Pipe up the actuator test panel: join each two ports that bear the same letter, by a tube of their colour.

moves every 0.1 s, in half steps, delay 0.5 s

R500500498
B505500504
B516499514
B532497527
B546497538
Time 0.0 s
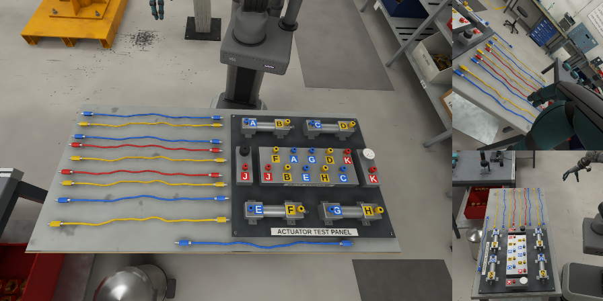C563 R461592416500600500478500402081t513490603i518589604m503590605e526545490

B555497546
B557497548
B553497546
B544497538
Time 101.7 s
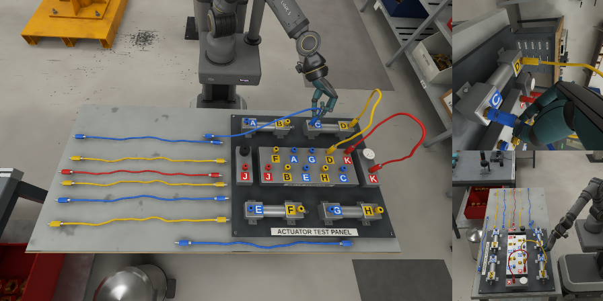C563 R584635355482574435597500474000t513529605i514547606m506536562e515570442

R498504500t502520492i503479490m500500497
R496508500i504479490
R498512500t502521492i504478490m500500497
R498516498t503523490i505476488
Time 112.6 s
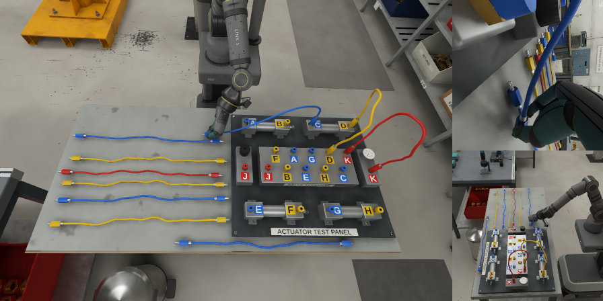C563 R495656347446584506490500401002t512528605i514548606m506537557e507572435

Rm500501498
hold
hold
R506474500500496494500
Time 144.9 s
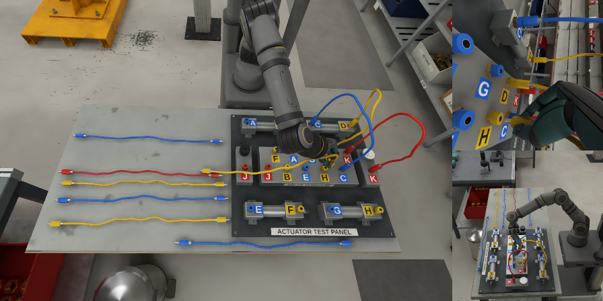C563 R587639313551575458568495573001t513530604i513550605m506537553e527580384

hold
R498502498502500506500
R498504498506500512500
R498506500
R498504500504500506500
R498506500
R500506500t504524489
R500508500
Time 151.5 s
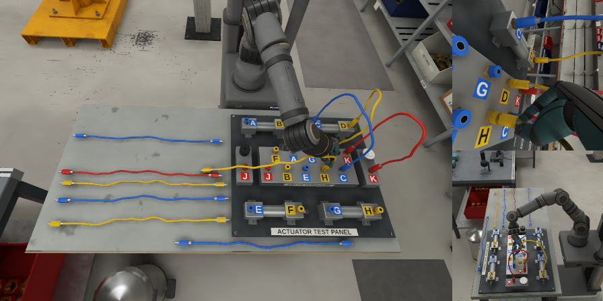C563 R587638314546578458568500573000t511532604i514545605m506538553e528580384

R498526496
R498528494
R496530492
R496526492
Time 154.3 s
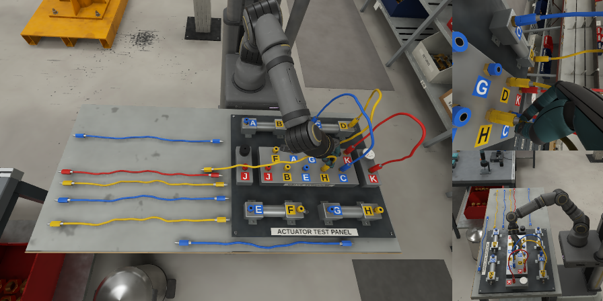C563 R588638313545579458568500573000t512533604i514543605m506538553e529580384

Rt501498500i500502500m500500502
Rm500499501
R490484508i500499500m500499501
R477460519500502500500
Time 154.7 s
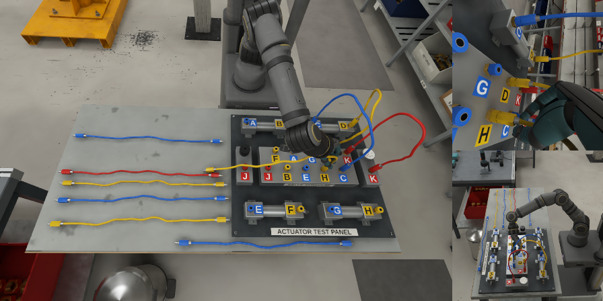C563 R588638313545579458568500573010t512524604i513555605m505538560e529580384

R459432534500508502500
R446414544502516504500
R434412550504530508500
R426420549508542510500
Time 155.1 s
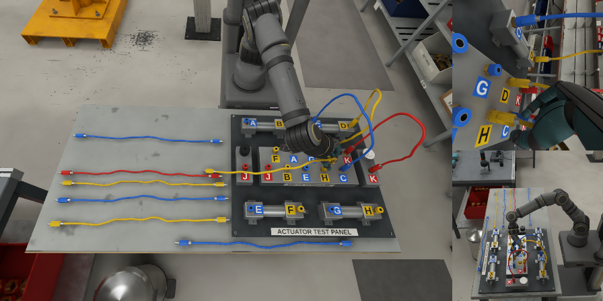C563 R588638313545579458568500573012t513522604i513557605m505537562e529580385

R423436541510554512500
R425454529514560513500
R429472519514564513500
R432484512516566513500
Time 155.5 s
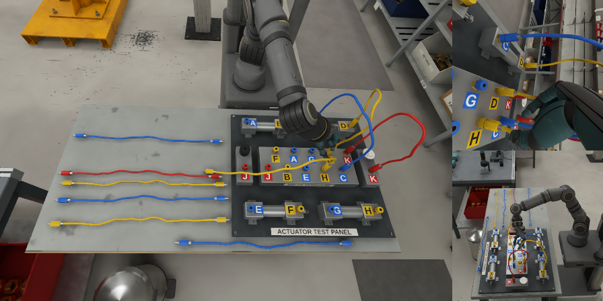C563 R579624320539580455575501567012t513522604i513557605m505536563e529572398

R436492504514568511500
R438498498514568511500
R438504492514568509500
R438508490512568508500
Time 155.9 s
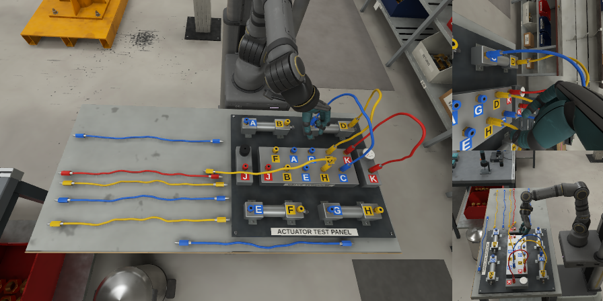C563 R565615326516586451593504537012t513522604i513557605m505536563e534566414

R437512484510568508500
R437516482508570508500
R437520476506570506500
R435522474504570506500
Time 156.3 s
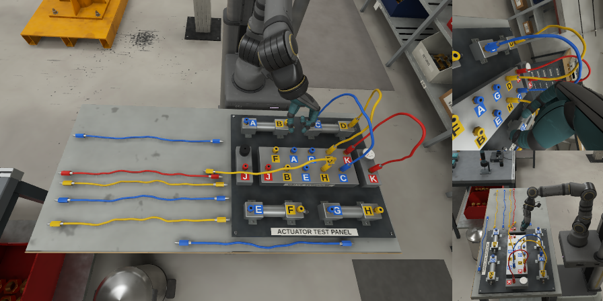C563 R553615327491590458600509497012t513522604i513557605m505536563e538565422

R433526472502568506500
R433532472500566504500
R431538470496566504500
R427546473494566502500
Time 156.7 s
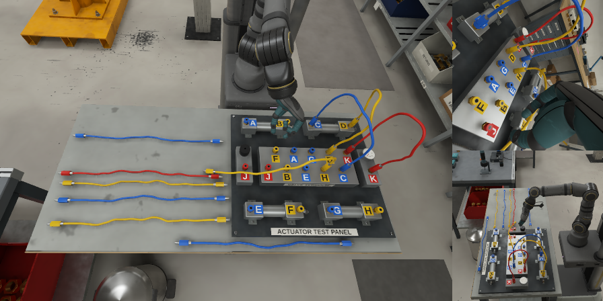C563 R541618324471591471589514457012t513522604i513557605m505536563e539565424

R423552475490564502500
R421560477488562502500
R421566481484560503500
R421570485480558503500
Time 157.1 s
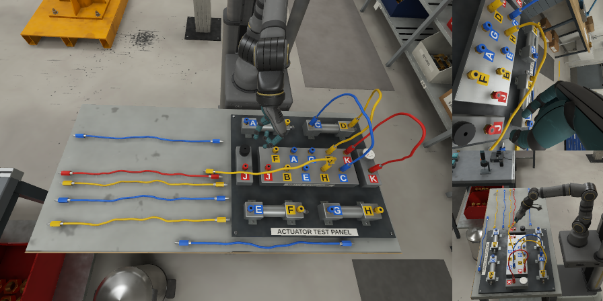C563 R529623320460591486564517425012t513522604i513557605m505536563e538565421

R428568489480552505500
R438566490482544505500
R450562494488534502500
R460556497492524502500
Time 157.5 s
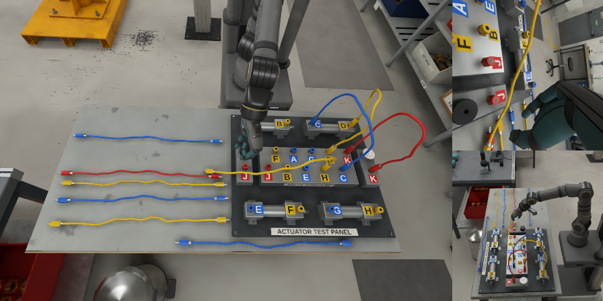C563 R515633316455589497530512405012t513522604i513557605m505536563e534566416

R472540499496514500500
R486522499
hold
R498502500500502500500
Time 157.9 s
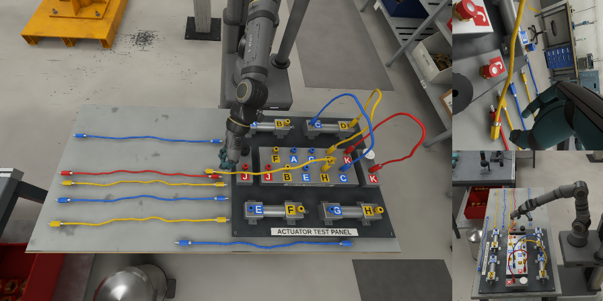C563 R504645314453588500502502400012t513522604i513557605m505536563e530567410

hold
hold
hold
R500502498494506498500
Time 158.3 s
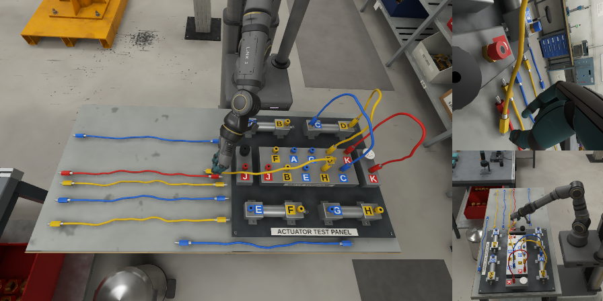C563 R500650314453588502496500400012t513522604i513557605m505536563e528568407

R498508498486512495500
R498516498474524487500
R496522496463532481500
R496528494463532481500
R494530494467528483500
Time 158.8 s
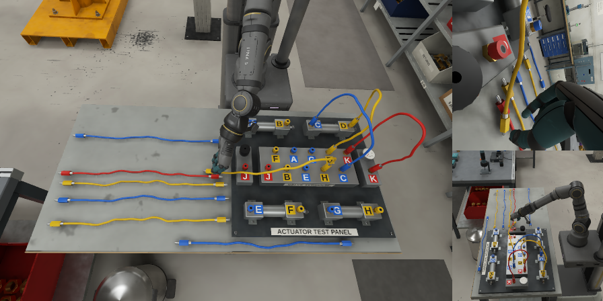C563 R500650314453588502496500400012t513522604i513557605m505536563e528568407

R494526494478518489500
R494522496t500502500i500497500
R496512496t500504500i500495500
Rt500504500i500495500
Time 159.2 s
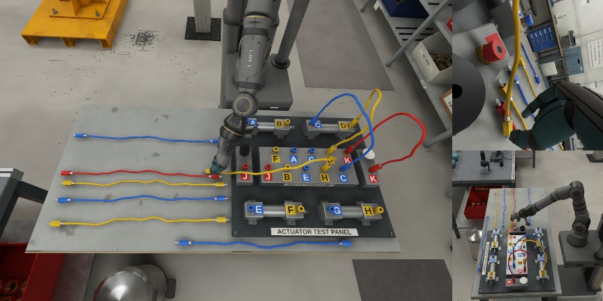C563 R500653314460591494480485403012t513522604i513557605m505536563e529568406

Rt499504500i500495500
Rt500504500i501495500
Rt500504499i501495498
Rt501513496i502486495m500500498
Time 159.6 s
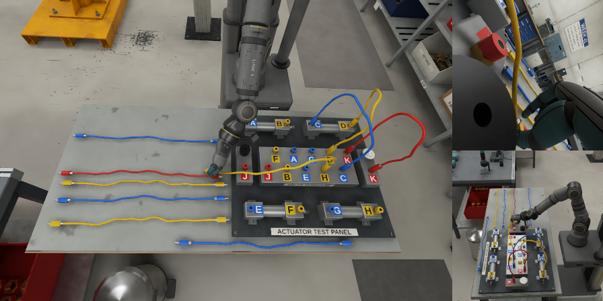C563 R499658312465593486469475408010t513523604i513555605m505536563e527569403

Rt503521491i504479490m500500497
Rt503524490i504478490
R498492500t502517494i503484494m500500497
R498482500t501511496i502489496
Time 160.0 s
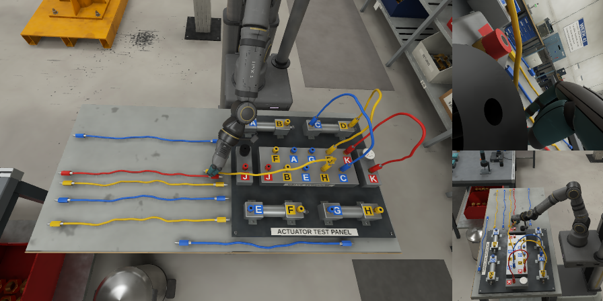C563 R499658312465593486469475408005t513526605i513551606m505536563e527570403

R500454500m500500497
R500432498
R500424498m500500497
R500436498
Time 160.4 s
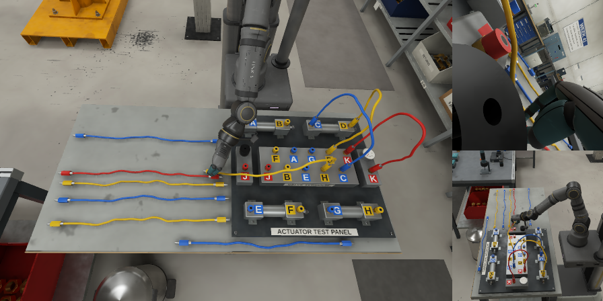C563 R499658312465593486469475408002t513528604i513549605m505536560e527569403

R500460500
Rm500500498
hold
hold
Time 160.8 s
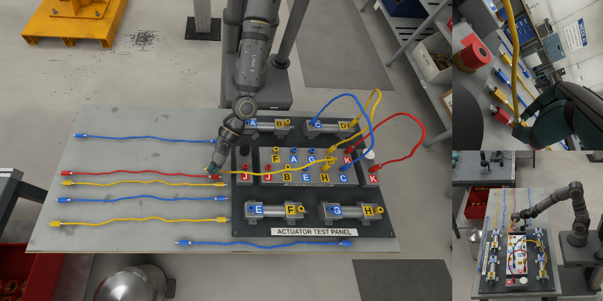C563 R499650312465593486469475408003t513528604i513549605m505537557e530568409

R500512506m500501499
R503526514
R505544526
R507554532
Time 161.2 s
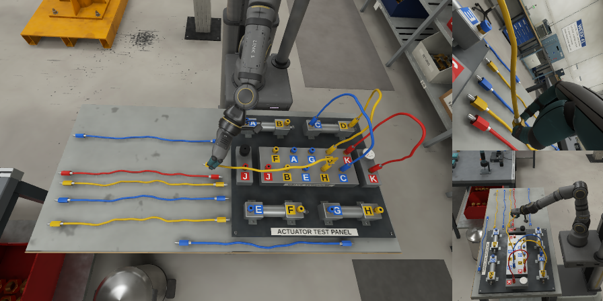C563 R499643312465593486469475408003t513528604i513549605m505537554e531567411

R507556532
R505552526
R503538516
R500524508t501509497i501492497
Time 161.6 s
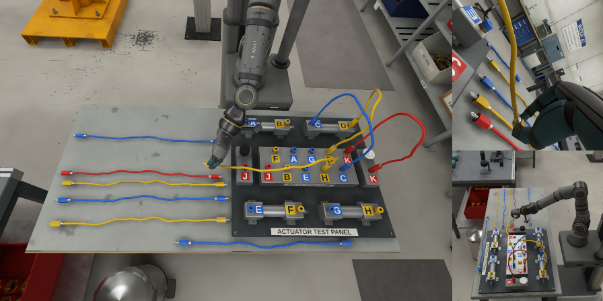C563 R499646314465593486469475408003t513528604i513549605m505538553e531567411

R500512502t500503499i500497499
Rt500499500i500501500
Rt500499500i500501500
Rt500498500i500502500
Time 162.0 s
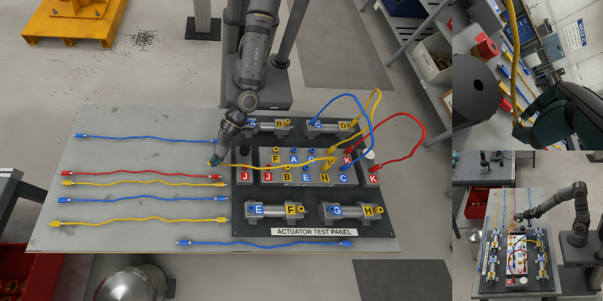C563 R500655319465592486469474408003t513528604i513549605m505538553e531567410

Rt500498500i500502500
Rt500497500i500503500
Ri500504500m500500502
Rm500500504
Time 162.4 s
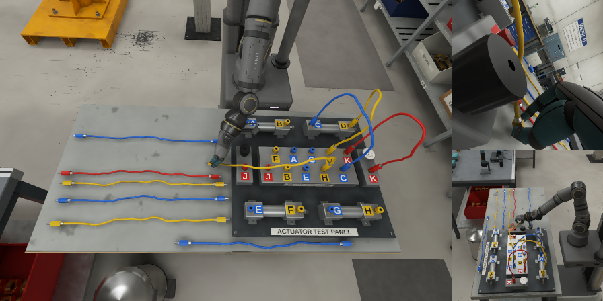C563 R500658320465593486469475408005t513526604i513551605m505538553e530567409

Rm500498505
Rm500499505
Rt500499501m500501503
Rm500501503
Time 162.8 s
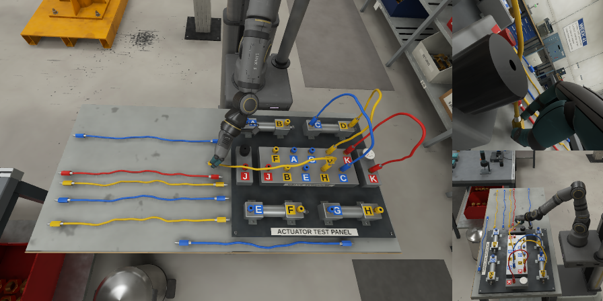C563 R500658320465593486469475408009t513524604i513553605m505538553e530567409

Rm500500502
Rm500499503
Rm500500502
R498498498
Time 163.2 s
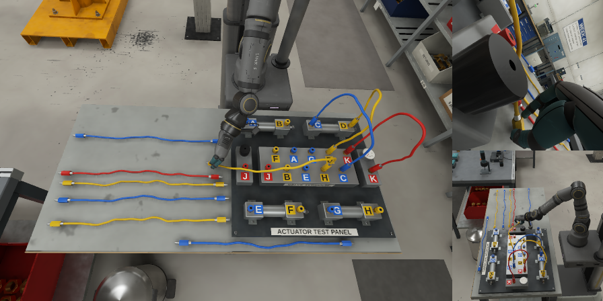C563 R500658320465593486469475408010t513523604i513556605m505536559e530567409

R498496498508498500500
R500490496516496501500
R502482492528490501500
R504474490536486501500
R506470488544482500500
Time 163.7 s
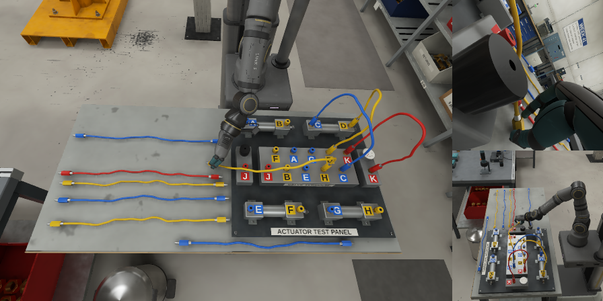C563 R500658320465593486469475408012t513522605i513556605m505537562e530567409

R508470488548480500500
R510474488544482498500
R508480492536484497500
R504488496522490497500e482506487
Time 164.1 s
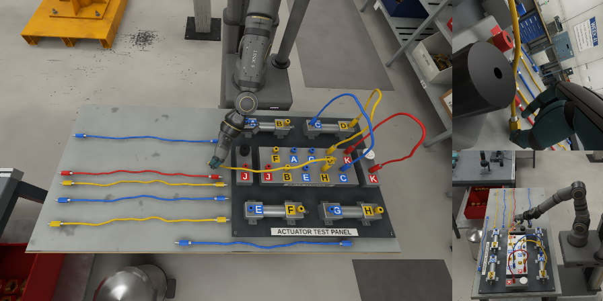C563 R500655319464593498474488404012t513522605i513556605m505537563e530567409

hold
hold
hold
hold
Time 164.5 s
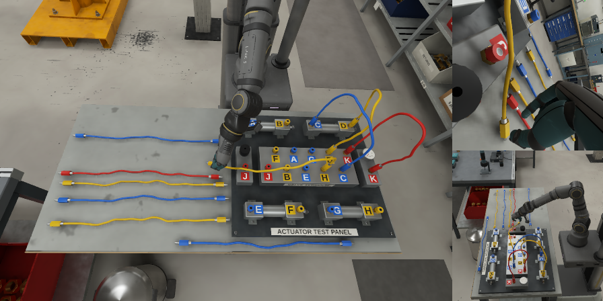C563 R502650318464591518484513402012t513522605i513556605m505537563e528569405

R496512500498508502500
R492526502496516502500
R488542504494522502500
R484550505494522502500
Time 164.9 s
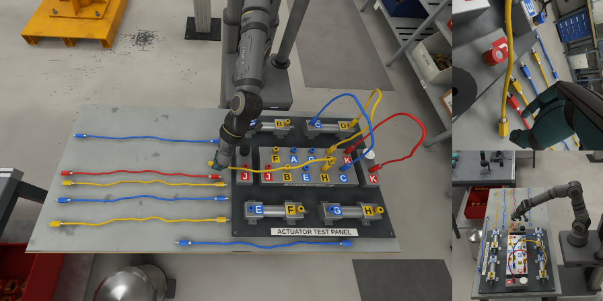C563 R502649318464591521486517402012t513522605i513556605m505537563e526569405

R484544505494516502500
R488532504
R494516504498504500500
R498506502
hold
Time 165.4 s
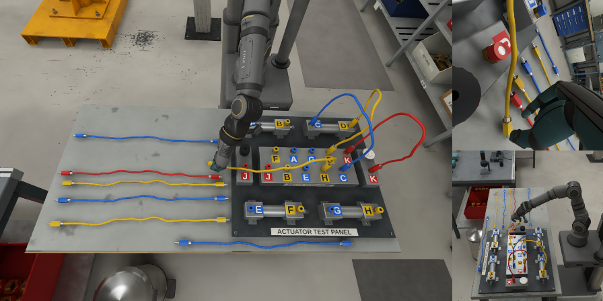C563 R501654318465591522477515404012t513522605i513556605m505537563e526570402

Rt500504500i499498500
Rt500506500i500496500
Rt500506500i500495500
Rt500506500i500495500
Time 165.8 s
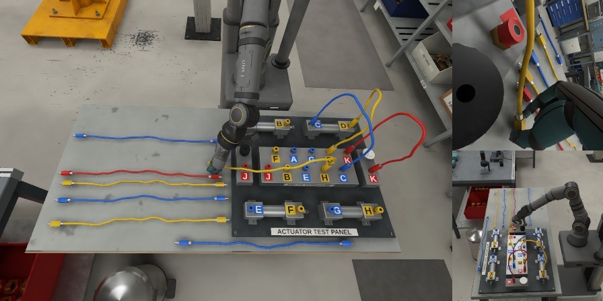C563 R499660319465591523471513405012t513522605i513556605m505537563e525571400

Ri500495500
Rt501507498i501494498
Rt502517493i503484493m500500497
Rt503526488i505476488
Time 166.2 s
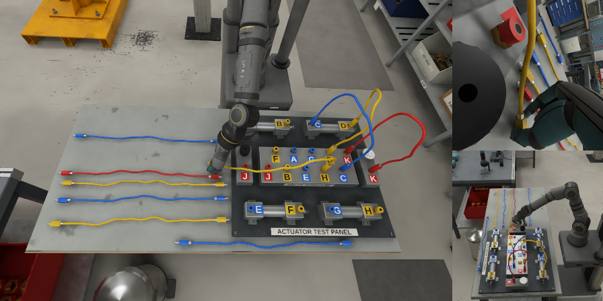C563 R499660319466591523471513405006t513526605i513554605m505537563e525571400

R500498500t503527486i505475487
R500492500t503527487i505475487m500500497
R500480500
R498454498m500500497
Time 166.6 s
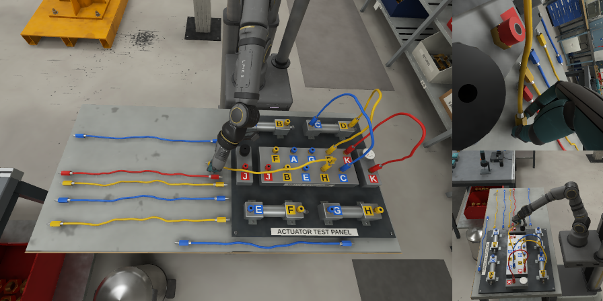C563 R499660319466591523471513405003t513528605i513551605m505537562e525571400

R498432498m500500497
R500426500
R500436500
R500460500m500500498
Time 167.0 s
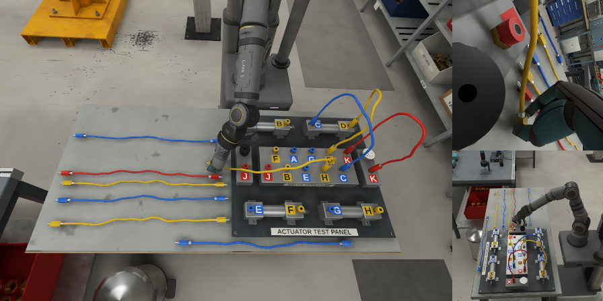C563 R499659319466591523471513405001t513530604i513550605m505537559e526571401

hold
hold
Rm500501498
hold
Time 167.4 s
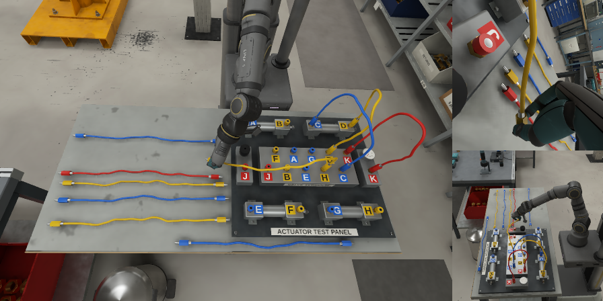C563 R499648319466591523471513405001t513530604i513550605m506537555e528569406

R502496500
R512480500496496496500
R530462499490494490500
R560450500479490483500
R590446499473486479500
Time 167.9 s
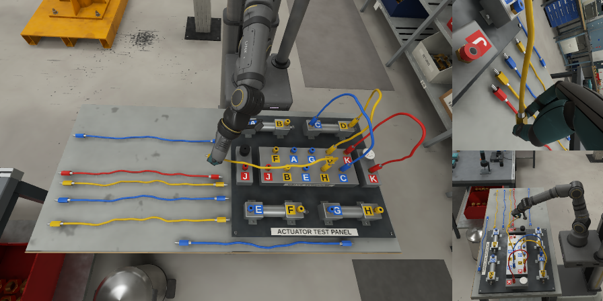C563 R499645319466591523471513405001t513530604i513550605m506538553e528568406

R614446494469480473500
R626450487471478469500
R629454479473474465500
R629458473479472463500
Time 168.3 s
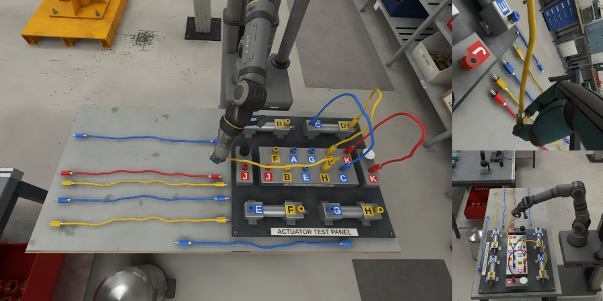C563 R504640319470594517475509404002t513530604i513550605m506538552e530567411

R629464465482470459500
R629470459488468456500
R628476451492468456500
R626480447496466456500
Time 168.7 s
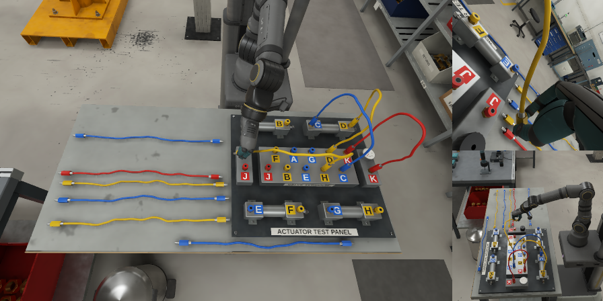C563 R526631317486599496487494401002t513530604i513550605m506538552e537565420

R628486443500468456500
R630490439504468456500
R632496435508472458500
R634500435511474460500
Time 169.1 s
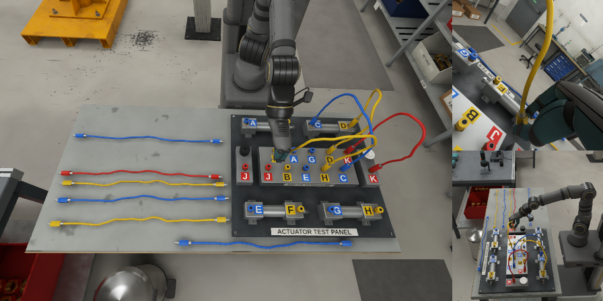C563 R549625310512598487504487401002t513530604i513550605m506538552e536566418

R638508435513480462500
R640514435515484465500
R640524437517488469500
R636532439517492471500
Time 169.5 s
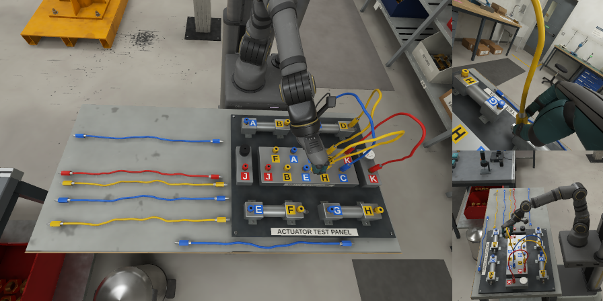C563 R573622300538592494519486403002t513530604i513550605m506538552e532569403

R622542446515496475500
R602550456513500480500
R567558472509500484500
R535560483506500490500
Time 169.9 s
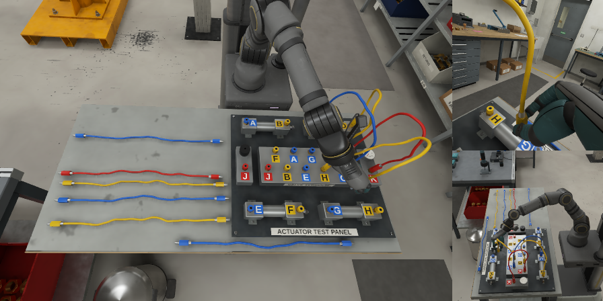C563 R598624289557582507527490404002t513530604i513550605m506538552e535580383

R512542492502500494500
hold
R500506500
hold
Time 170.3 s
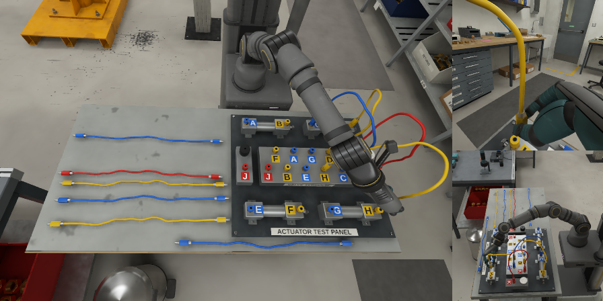C563 R617631282567573515528495404002t513530604i513550605m506538552e544595371

hold
R498498500
hold
hold
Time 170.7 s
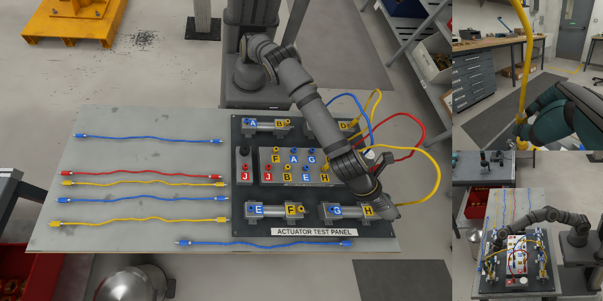C563 R619637281569571516528495404002t513530604i513550605m506538552e545599368

R498502500502500504500
R498506500504500508500
R498508500
R498508500
R498506500
R498506500
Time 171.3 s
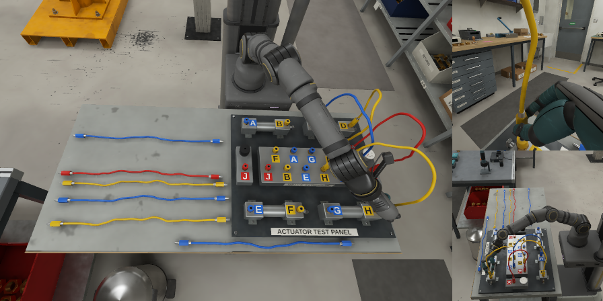C563 R619637281568571516528495404002t513530604i513550605m506538552e545599368

R498508500
R498508500
R498506500
hold
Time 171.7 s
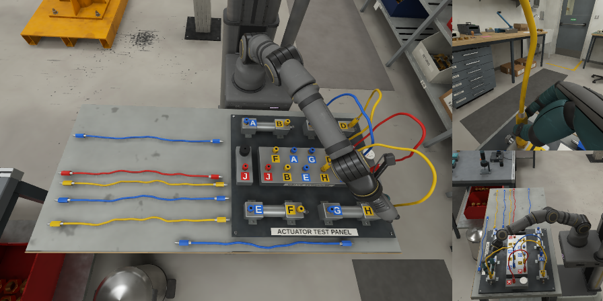C563 R619638281566573517528498404002t513530604i513550605m506538552e546600368

hold
hold
hold
R500508502
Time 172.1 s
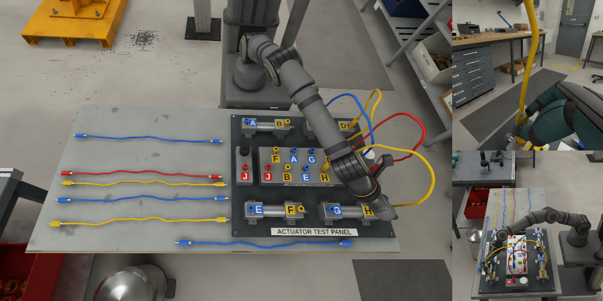C563 R619639281566573517528497404001t513530604i513550605m506538552e546600368

R502512502
R502516502
R500520502
R500520502
hold
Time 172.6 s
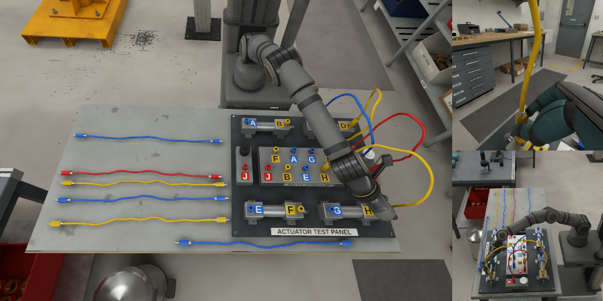C563 R619640281566573517528497404001t514530604i513550605m506538552e546600368

hold
R500514500
R500516500t500520492i503480491
R500510500t500507498i501493498
